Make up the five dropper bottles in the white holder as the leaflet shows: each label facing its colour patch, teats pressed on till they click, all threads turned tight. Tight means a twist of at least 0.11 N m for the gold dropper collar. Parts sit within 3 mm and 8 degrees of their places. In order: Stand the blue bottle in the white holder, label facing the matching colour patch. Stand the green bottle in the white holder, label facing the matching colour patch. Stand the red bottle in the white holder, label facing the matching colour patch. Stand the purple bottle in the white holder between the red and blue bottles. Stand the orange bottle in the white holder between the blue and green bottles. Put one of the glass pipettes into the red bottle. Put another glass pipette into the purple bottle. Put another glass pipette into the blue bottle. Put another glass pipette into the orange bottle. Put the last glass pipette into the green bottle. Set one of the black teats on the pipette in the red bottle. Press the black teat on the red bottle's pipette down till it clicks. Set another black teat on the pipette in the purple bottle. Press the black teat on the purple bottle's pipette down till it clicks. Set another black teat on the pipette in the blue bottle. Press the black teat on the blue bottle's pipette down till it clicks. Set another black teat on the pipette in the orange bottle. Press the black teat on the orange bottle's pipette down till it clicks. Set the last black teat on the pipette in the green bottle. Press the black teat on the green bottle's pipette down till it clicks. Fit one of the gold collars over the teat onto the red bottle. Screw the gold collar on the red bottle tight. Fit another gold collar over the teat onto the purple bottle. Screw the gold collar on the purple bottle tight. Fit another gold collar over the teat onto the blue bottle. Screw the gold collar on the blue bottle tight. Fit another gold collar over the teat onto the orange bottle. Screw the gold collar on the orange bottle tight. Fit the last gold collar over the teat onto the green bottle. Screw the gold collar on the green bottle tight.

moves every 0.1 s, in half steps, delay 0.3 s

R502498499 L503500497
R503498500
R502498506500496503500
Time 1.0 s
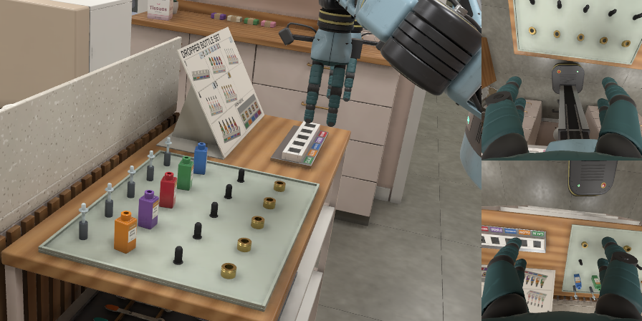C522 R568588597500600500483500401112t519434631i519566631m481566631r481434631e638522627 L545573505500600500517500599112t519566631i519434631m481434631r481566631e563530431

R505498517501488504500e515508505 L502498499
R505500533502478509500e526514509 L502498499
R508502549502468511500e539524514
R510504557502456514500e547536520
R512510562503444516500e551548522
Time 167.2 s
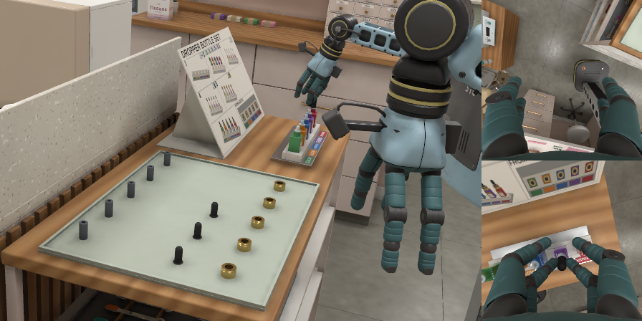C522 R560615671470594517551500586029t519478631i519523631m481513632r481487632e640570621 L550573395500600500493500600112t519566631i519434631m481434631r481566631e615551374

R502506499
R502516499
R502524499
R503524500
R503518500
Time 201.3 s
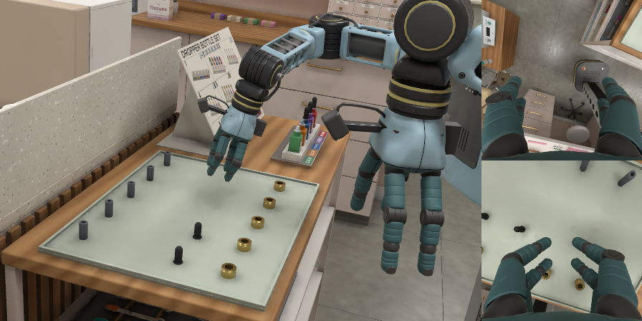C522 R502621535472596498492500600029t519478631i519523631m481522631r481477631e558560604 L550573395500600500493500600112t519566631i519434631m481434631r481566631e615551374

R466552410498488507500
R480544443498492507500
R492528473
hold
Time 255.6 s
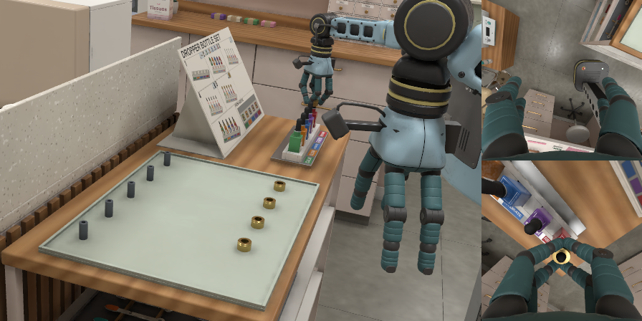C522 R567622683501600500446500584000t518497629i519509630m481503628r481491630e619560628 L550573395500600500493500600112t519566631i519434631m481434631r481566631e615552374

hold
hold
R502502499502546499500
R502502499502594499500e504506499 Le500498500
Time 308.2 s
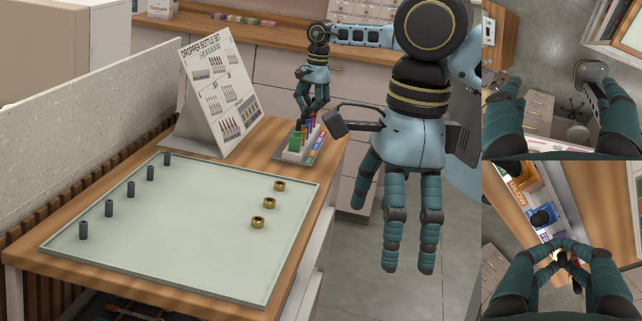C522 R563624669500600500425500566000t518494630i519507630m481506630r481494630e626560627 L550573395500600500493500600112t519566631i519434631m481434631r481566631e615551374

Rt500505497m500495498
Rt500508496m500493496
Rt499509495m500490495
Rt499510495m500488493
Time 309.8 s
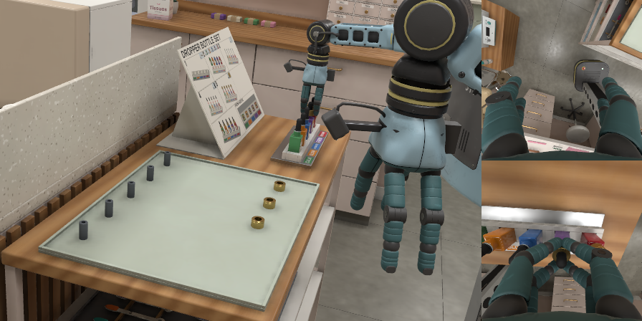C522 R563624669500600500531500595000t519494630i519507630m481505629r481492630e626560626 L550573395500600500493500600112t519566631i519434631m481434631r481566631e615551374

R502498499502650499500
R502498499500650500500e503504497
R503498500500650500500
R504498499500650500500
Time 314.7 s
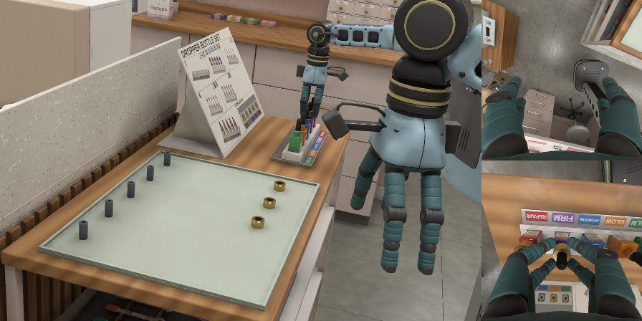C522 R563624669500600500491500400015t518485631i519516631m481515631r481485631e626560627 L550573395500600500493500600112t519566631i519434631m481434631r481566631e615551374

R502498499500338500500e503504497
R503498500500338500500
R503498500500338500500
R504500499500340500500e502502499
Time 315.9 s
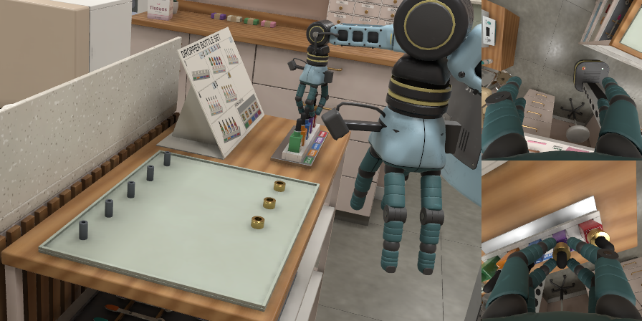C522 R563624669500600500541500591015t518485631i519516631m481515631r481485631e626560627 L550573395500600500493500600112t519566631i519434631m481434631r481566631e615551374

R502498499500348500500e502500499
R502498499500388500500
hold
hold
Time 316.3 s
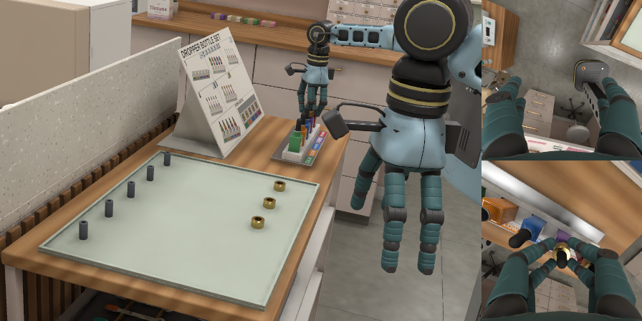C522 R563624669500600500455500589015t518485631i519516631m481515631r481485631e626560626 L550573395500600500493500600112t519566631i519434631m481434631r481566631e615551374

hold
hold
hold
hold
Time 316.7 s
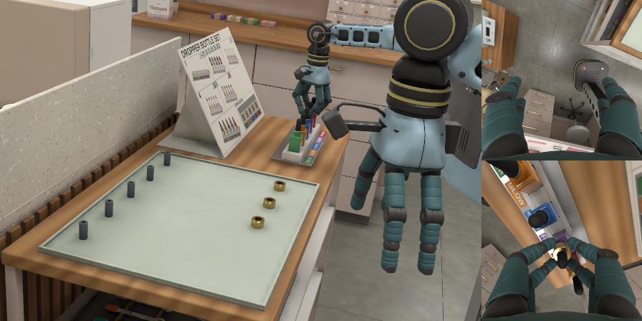C522 R563624669500600500425500566015t518485631i519516631m481515631r481485631e626560626 L550573395500600500493500600112t519566631i519434631m481434631r481566631e615551374

Rt500511498i500487497m500488497r500512497
hold
Ri500489497r500511497
Rt500506499i500492497m500492497r500508497
Rt501508498i500489496m500490496r500508497
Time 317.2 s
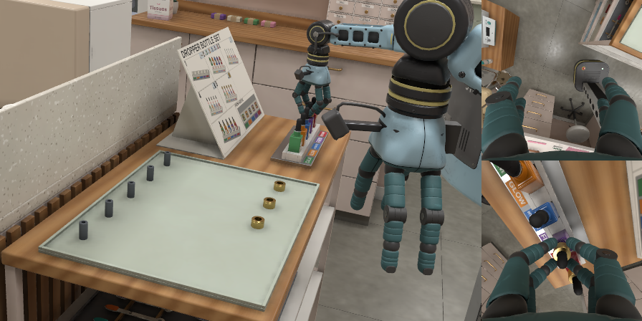C522 R563624669500600500425500566000t518492630i519508630m481509630r481491630e626560626 L550573395500600500493500600112t519566631i519434631m481434631r481566631e615551374

Rt501510497i500490496m500489495r500505498
Rt500506497i500494497m500494497r500504498
Rt500503498i500496498m500496498r500504498
Rt499501499m500497499
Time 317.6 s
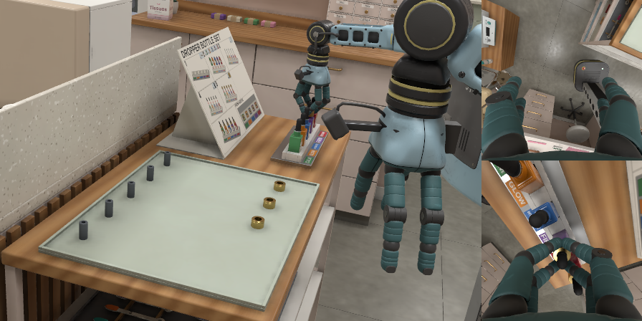C522 R563624669500600500425500566000t519495631i519507630m481506629r481493630e626560626 L550573395500600500493500600112t519566631i519434631m481434631r481566631e615551374

hold
hold
R503500497500524500500
R503500497500550500500t500502499m500496498
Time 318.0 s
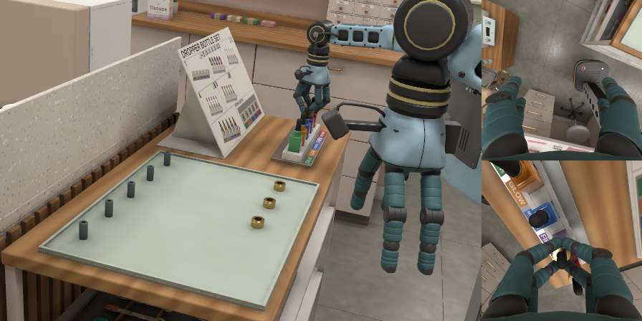C522 R563624669500600500425500566000t519494630i519507630m481506630r481493630e626560626 L550573395500600500493500600112t519566631i519434631m481434631r481566631e615551374

R502500499500570500500e499506498
R503500500500580500500
R503500500500604500500
R503500500500628500500
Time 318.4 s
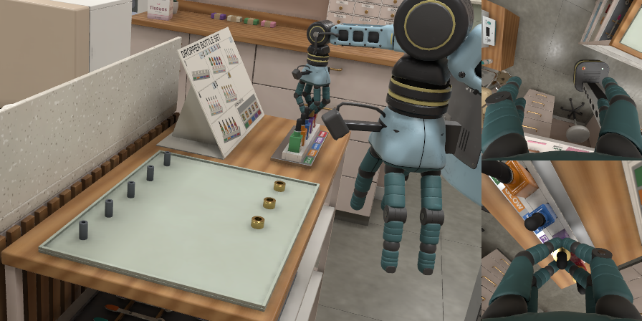C522 R563624669500600500440500580000t519494630i519507630m481506630r481493629e626560626 L550573395500600500493500600112t519566631i519434631m481434631r481566631e615551374

R502500499500648500500e502498499
R502500499501656502500
R502500499501660502500e502502499
R504500499500660500500r500505498
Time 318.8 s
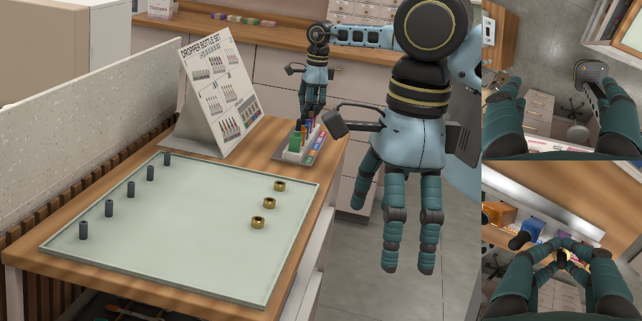C522 R563624669500600500501500600000t519494630i519507630m481507630r481493629e626560627 L550573395500600500493500600112t519566631i519434631m481434631r481566631e615551374

R504500499500662500500r500508497e502504499
R504500499500662500500r500507497
R502500499500662500500m500496498
R502500499500660500500r500504498e497502500
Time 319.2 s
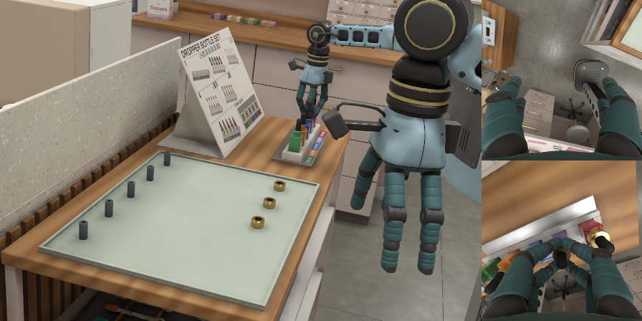C522 R563625669500600500578500562000t519494630i519507629m481507630r481494629e626560626 L550573395500600500493500600112t519566631i519434631m481434631r481566631e615551374

R502500499500660500500
R502500499500662500500
R502500499500662500500r500506497e502502499
R503500500500662500500r500509496
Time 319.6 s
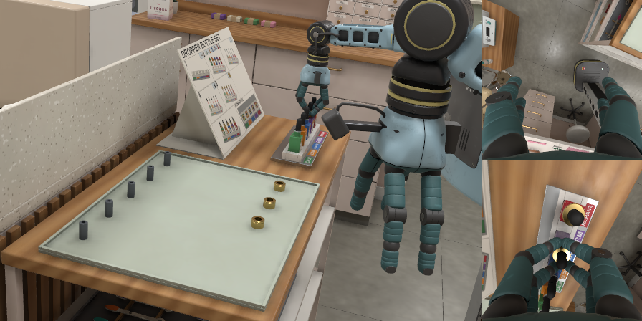C522 R563625669500600500598500478000t519494630i519507629m481507630r481494629e626560626 L550573395500600500493500600112t519566631i519434631m481434631r481566631e615551374

R503500500500662500500r500512494
R503498500500660500500r500514493e502500499
R502498499500660500500r500509495
R502498499500660500500m500495498r500504498e497504500
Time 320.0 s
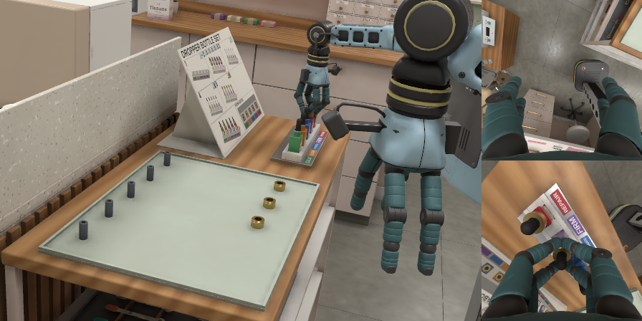C522 R563625669500600500543500410000t519494630i519507629m481507630r481495629e627560626 L550573395500600500493500600112t519566631i519434631m481434631r481566631e615551374

R502500499500662500500r500501499
R502500499500662500500
R502500499500662500500e499504498
R502498499500662500500r500502499
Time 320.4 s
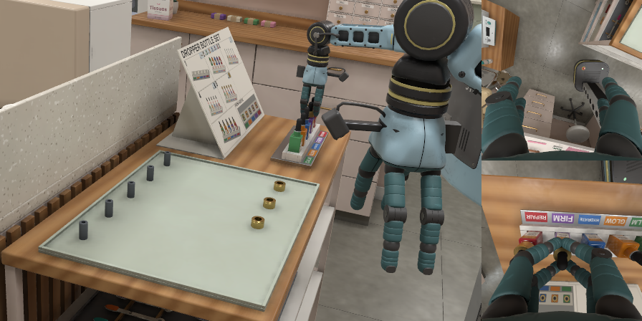C522 R563625669500600500457500410000t519494630i519507629m481508630r481496629e626560626 L550573395500600500493500600112t519566631i519434631m481434631r481566631e615551374

R502498499500662500500
R503498500500652500500
R503498500501612502500e502502499
hold
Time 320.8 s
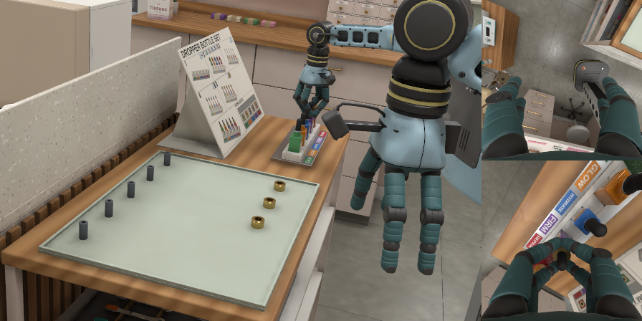C522 R563625669500600500402500478000t519494630i519507629m481508630r481494629e626560627 L550573395500600500493500600112t519566631i519434631m481434631r481566631e615551374

hold
hold
hold
hold
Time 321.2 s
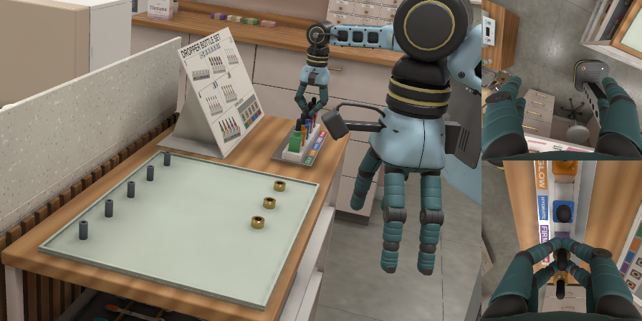C522 R563625669500600500403500526000t519494630i519507629m481508630r481494629e626561626 L550573395500600500493500600112t519566631i519434631m481434631r481566631e615551374

Rr500503499
Rm500508501r500490502
hold
Rm500508501r500490502
Rm500508501r500489502
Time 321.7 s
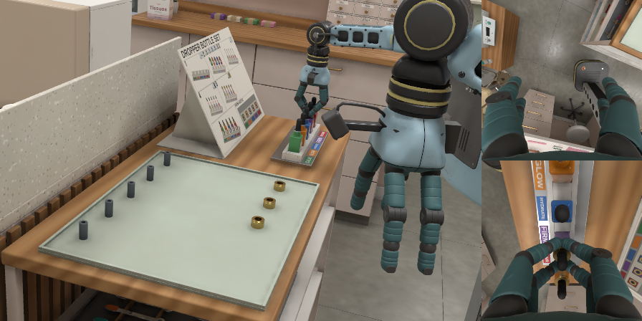C522 R563625669500600500404500527000t519494630i519507629m481508630r481494629e626561626 L550573395500600500493500600112t519566631i519434631m481434631r481566631e615551374

Rm500503501r500496501
Rm500500501r500500501
Rm500498500r500503500
hold
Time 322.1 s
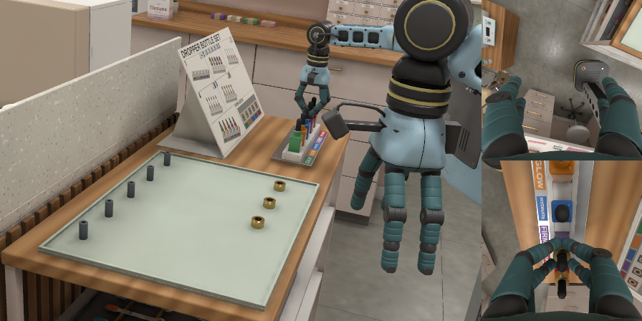C522 R563625669500600500404500527000t519494630i519507629m481517631r481482631e626561626 L550573395500600500493500600112t519566631i519434631m481434631r481566631e615551374

hold
hold
R502492496498456501500
R503484495500412500500
R503476495500376500500e506496498
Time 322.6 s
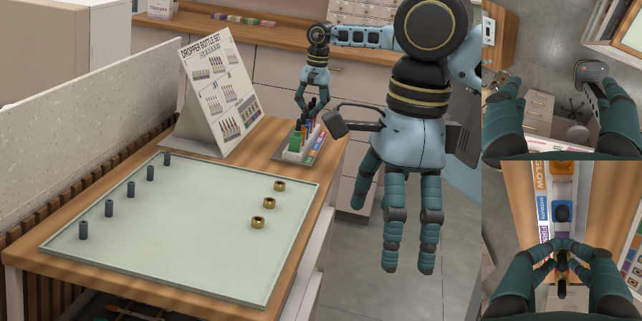C522 R563625669500600500404500526000t519494630i519507629m481516631r481484632e626561626 L550573395500600500493500600112t519566631i519434631m481434631r481566631e615551374

R506474495500364500500e504502499
R512480492500360500500e511502498
R519488491499358498500e519502494
R524494495500356500500e522500494
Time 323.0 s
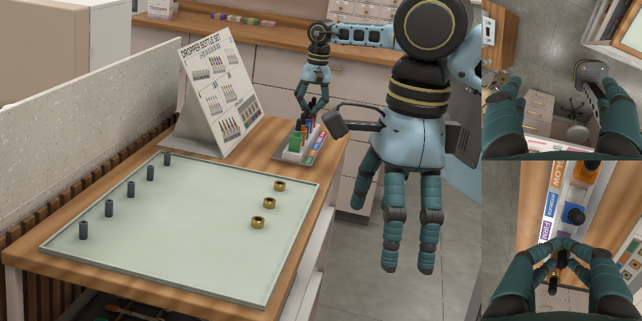C522 R563623668500600500401500490000t519494630i519507629m481516631r481484632e627560626 L550573395500600500493500600112t519566631i519434631m481434631r481566631e615551374

R527498500500356500500e517500495
R521498508500358500500e509500498
R513498515500358500500e500500500
R503500519500358500500e491498502
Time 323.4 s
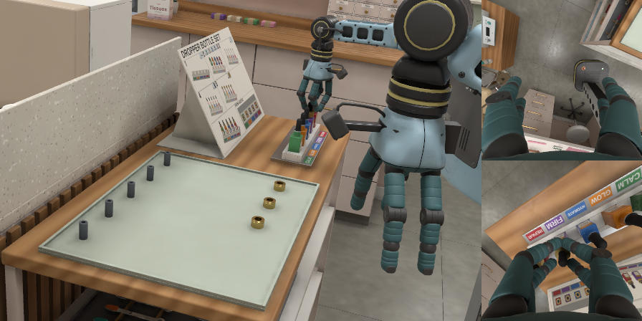C522 R566621667500600500445500416000t519494630i519507629m481516631r481484632e630560625 L550573395500600500493500600112t519566631i519434631m481434631r481566631e615551374

R497500521500356500500e483500505
R493500519502356499500e481498506
R490498516502364499500e481500503
R492498512500402500500
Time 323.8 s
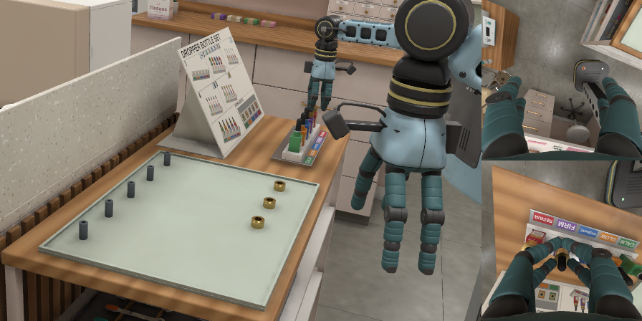C522 R568621670500600499521500402000t519494630i519507629m481516631r481484632e629560626 L550573395500600500493500600112t519566631i519434631m481434631r481566631e615551374

R497498505500444500500
hold
hold
hold
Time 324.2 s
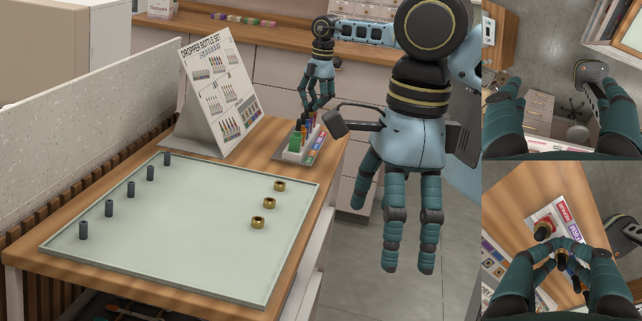C522 R566621672500600500575499434000t519494630i519507629m481516631r481484632e627560626 L550573395500600500493500600112t519566631i519434631m481434631r481566631e615551374

hold
hold
Rt500499500i500500501m500497500r500503499
hold
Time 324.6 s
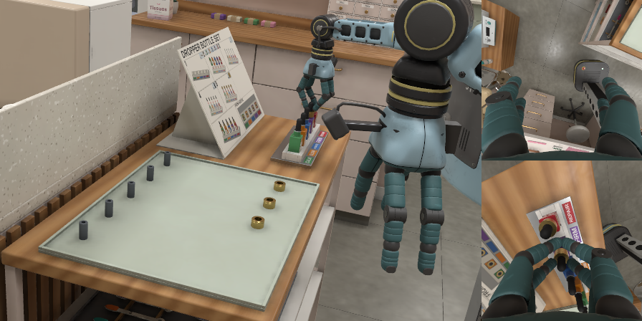C522 R566621673500600500582499442000t519494630i519507629m481516631r481484632e627560626 L550573395500600500493500600112t519566631i519434631m481434631r481566631e615551374

hold
Rt500501500i500499500m500498500r500503500
Rm500496500r500505500
Rm500495499r500506500
Rm500494499r500507499
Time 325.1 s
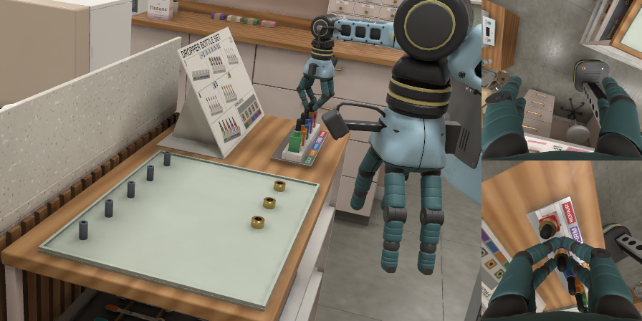C522 R566621673500600500581499442000t519492631i519507631m481514631r481486631e627560626 L550573395500600500493500600112t519566631i519434631m481434631r481566631e615551374

Rm500493498r500508498
Rm500493497r500508497
Rm500492496r500508496
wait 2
R502506499
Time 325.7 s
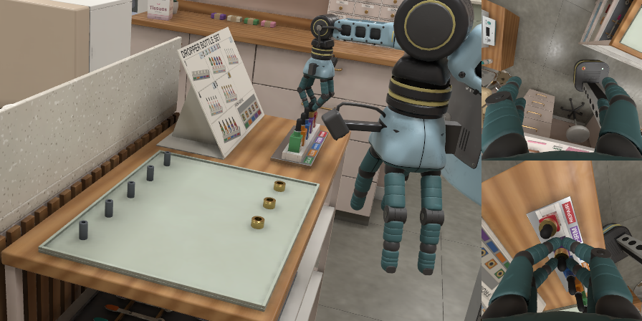C522 R566621673500600500581499442000t519493631i519507631m481513632r481487632e627560626 L550573395500600500493500600112t519566631i519434631m481434631r481566631e615551374

R502514499501508502500
R508518493501550502500
R512522487500598500500m500500501r500501500e514506495
R514522482500634500500m500499501
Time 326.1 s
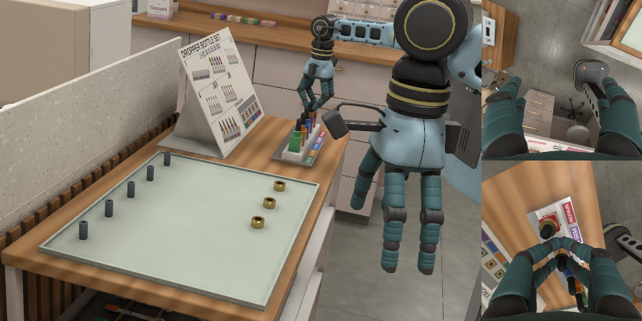C522 R566621673500600500581499442000t519493631i519507631m481513631r481487631e627560626 L550573395500600500493500600112t519566631i519434631m481434631r481566631e615551374

R513522481499652498500
R507522478499658498500r500502501e513502497
R503522479497662497500m500499501r500503501e509502498
R497522479497662497500r500505501e504502499
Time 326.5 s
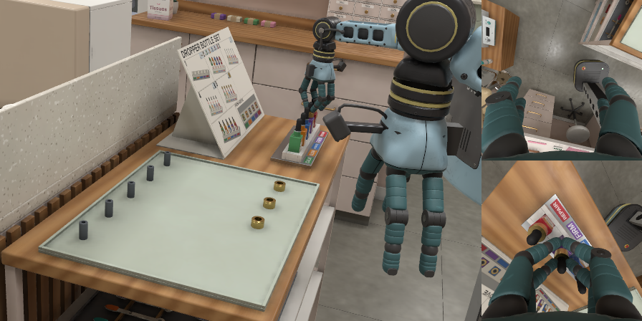C522 R567622671499600500551501414000t519493631i519507631m481513631r481487631e629560626 L550573395500600500493500600112t519566631i519434631m481434631r481566631e615551374

R493522480496662495500r500506502e496504501
R487522482495662497500m500498501r500506501
R482522486495662497500r500506501
R479522489493662498500m500495499e483498505
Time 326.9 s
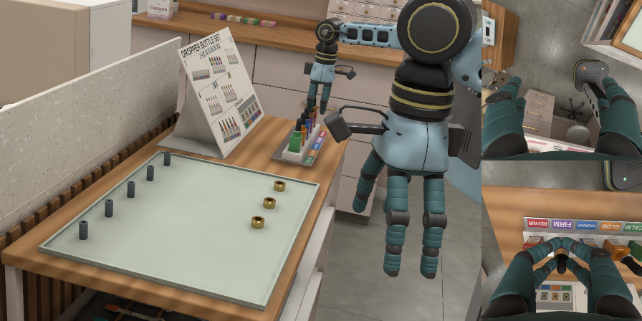C522 R567622666498600502456501410000t519493631i519507631m481513631r481487631e632560625 L550573394500600500493500600112t519566631i519434631m481434631r481566631e615551374

R478520493494654500500e478504506
R483510496494614500500
R490500498
R496498498
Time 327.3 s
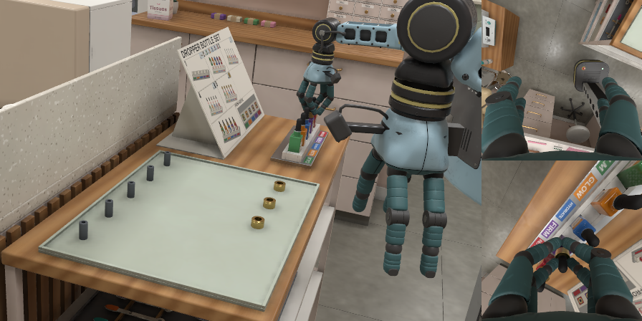C522 R565622665499600502403500478000t519493631i519507631m481515633r481489632e630560626 L550573395500600500493500600112t519566631i519434631m481434631r481566631e615551374

Rm500495497r500496498
R499500498497504500500m500494496r500492498
Rm500494496
Rm500493496r500494498
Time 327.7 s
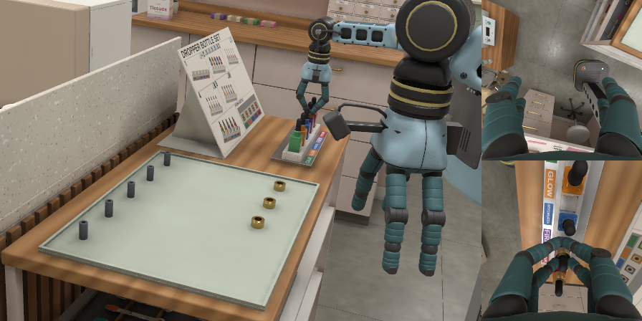C522 R563621664500600501401500515000t519493631i519507631m481515633r481489633e629560626 L550573395500600500493500600112t519566631i519434631m481434631r481566631e615551374

Rr500500498
Rt500498500i500502500m500498498r500501499
Rt500483500i500510500m500509499r500491500
Rm500508498r500487501
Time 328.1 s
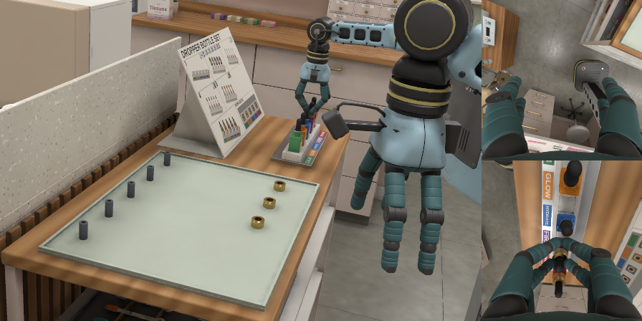C522 R562622664500600500401500516000t519493631i519507631m481510629r481482631e628560626 L550573395500600500493500600112t519566631i519434631m481434631r481566631e615551374

Ri500511500m500509499r500489501
Ri500511501m500512501r500498501
Rm500509503r500504500
Ri500505500m500506503
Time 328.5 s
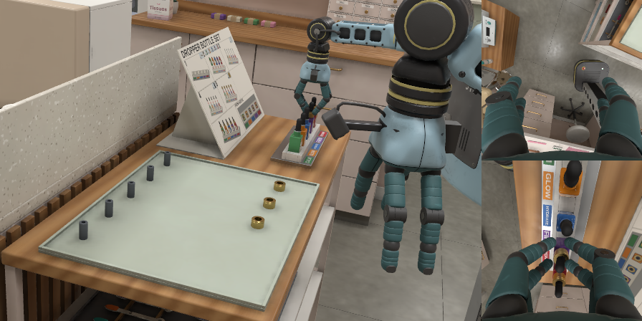C522 R562622664500600500401500517020t519479631i519515631m481515627r481473631e628560626 L550573395500600500493500600112t519566631i519434631m481434631r481566631e615551374

Rr500504500
Rm500500502
hold
hold
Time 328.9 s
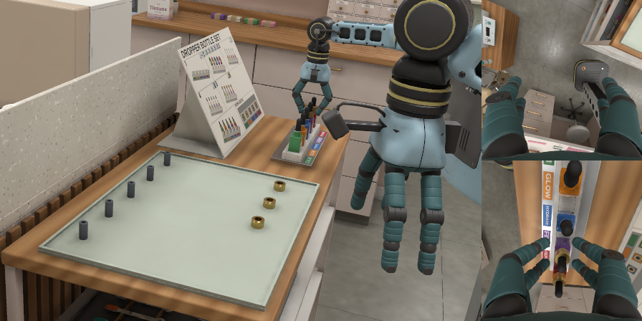C522 R562622664500600500401500517031t519476631i519523631m481524629r481474631e628560626 L550573395500600500493500600112t519566631i519434631m481434631r481566631e615551374

R501460492
R497428479500492500500
R491428450500458500500
R484452424500416500500e514498498
R477478401500386500500e511502498
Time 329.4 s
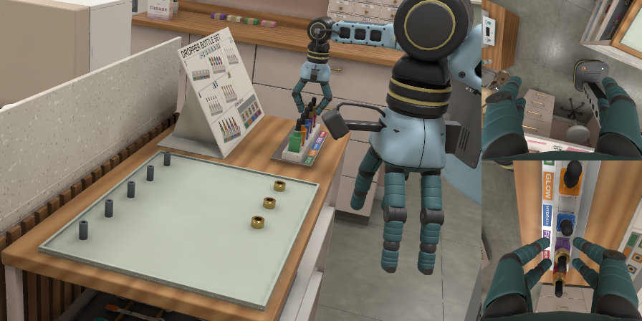C522 R562619664500600500401500516032t519476631i519524631m481524631r481476631e629560626 L550573395500600500493500600112t519566631i519434631m481434631r481566631e615551374

R471492385499370498500e506506495
R468498376499366498500e500504500
R467500372499364498500e491502502
R467500372497364500500e483502505
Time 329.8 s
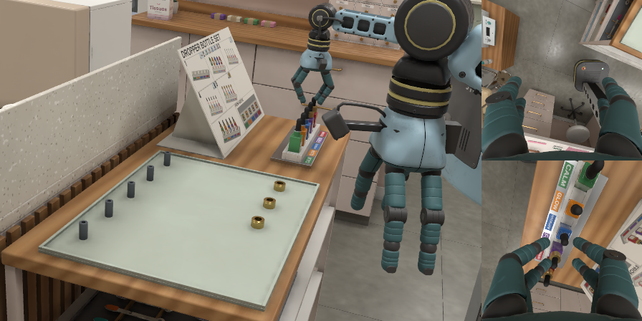C522 R559611652500600501404500473032t519476631i519524631m481524631r481476631e631559625 L550573395500600500493500600112t519566631i519434631m481434631r481566631e615551374

R469500370497362500500e474500507
R469500370497362500500e465500509
R469500370497362500500e455500510
R469502370499362498500e445500511
